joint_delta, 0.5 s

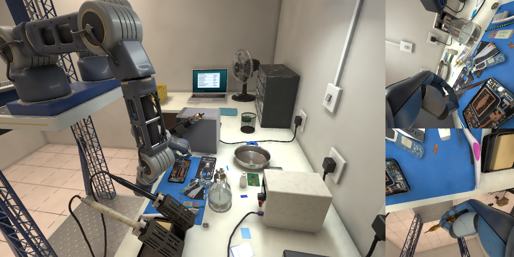R joints 14 80 -3 93 14 44 37, 505 -173 61, -60 71 -36, -11 -51 -85, 0, tips 20 36 102, 20 49 106, 4 40 103, -9 32 50. L joints -39 75 -1 105 64 -47 -26, 630 -45 79, 8 35 -93, -99 -7 -11, 0, tips 15 -31 90, 16 -43 92, 6 -37 60, -8 -34 53. Torso joints 722. Camera 813 -630 516, -21 87 -45, 98 20 -6

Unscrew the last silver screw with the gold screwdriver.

Rt496504498i498493497m500501500r500500500 L501498499504496499503500t501498499i500502499m500500499r500500500
